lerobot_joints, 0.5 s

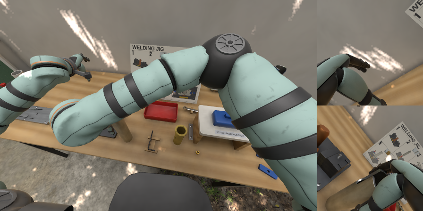R joints 119 2 -83 97 106 -112 157, 332 187 990, 1 0 -100, 100 1 1, 77, tips 13 -5 104, 18 84 105, 3 84 105. L joints 33 72 -12 119 52 -84 83, 559 378 1053, 46 12 -88, -85 -23 -47, 81, tips 13 10 103, 18 -89 104, 3 -89 105. Torso joints 235. Base. Head 5 45. Camera 143 9 1352, 61 6 -79, 8 -100 -1
{"right_j1.pos": 118.7, "right_j2.pos": 1.9, "right_j3.pos": -82.8, "right_j4.pos": 96.5, "right_j5.pos": 106.4, "right_j6.pos": -112.0, "right_j7.pos": 157.0, "right_grip.pos": 95, "right_thumb_x.pos": 12.8, "right_thumb_y.pos": -5.2, "right_thumb_z.pos": 104.3, "right_index_x.pos": 17.8, "right_index_y.pos": 84.0, "right_index_z.pos": 105.3, "right_middle_x.pos": 3.4, "right_middle_y.pos": 84.4, "right_middle_z.pos": 105.2, "left_j1.pos": 32.8, "left_j2.pos": 72.0, "left_j3.pos": -11.6, "left_j4.pos": 119.5, "left_j5.pos": 52.3, "left_j6.pos": -84.4, "left_j7.pos": 82.9, "left_grip.pos": 100, "left_thumb_x.pos": 12.8, "left_thumb_y.pos": 10.3, "left_thumb_z.pos": 103.3, "left_index_x.pos": 17.8, "left_index_y.pos": -89.0, "left_index_z.pos": 104.3, "left_middle_x.pos": 3.5, "left_middle_y.pos": -89.5, "left_middle_z.pos": 105.3, "t1.pos": 235.0, "forward.pos": 0.0, "left.pos": 0.0, "turn_left.pos": 0.0, "pan.pos": 4.6, "tilt.pos": 44.7}

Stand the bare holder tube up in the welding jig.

{"right_j1.pos": 118.7, "right_j2.pos": 1.9, "right_j3.pos": -82.8, "right_j4.pos": 96.5, "right_j5.pos": 106.4, "right_j6.pos": -112.0, "right_j7.pos": 157.0, "right_grip.pos": 70, "right_thumb_x.pos": 12.9, "right_thumb_y.pos": 6.3, "right_thumb_z.pos": 104.4, "right_index_x.pos": 17.7, "right_index_y.pos": 73.8, "right_index_z.pos": 105.3, "right_middle_x.pos": 3.5, "right_middle_y.pos": 74.7, "right_middle_z.pos": 105.2, "left_j1.pos": 32.8, "left_j2.pos": 72.0, "left_j3.pos": -11.6, "left_j4.pos": 119.5, "left_j5.pos": 52.4, "left_j6.pos": -84.4, "left_j7.pos": 82.9, "left_grip.pos": 100, "left_thumb_x.pos": 12.7, "left_thumb_y.pos": 10.2, "left_thumb_z.pos": 103.3, "left_index_x.pos": 17.8, "left_index_y.pos": -89.0, "left_index_z.pos": 104.3, "left_middle_x.pos": 3.4, "left_middle_y.pos": -89.4, "left_middle_z.pos": 105.3, "t1.pos": 235.0, "forward.pos": 0.0, "left.pos": 0.0, "turn_left.pos": 0.0, "pan.pos": 4.5, "tilt.pos": 44.8}
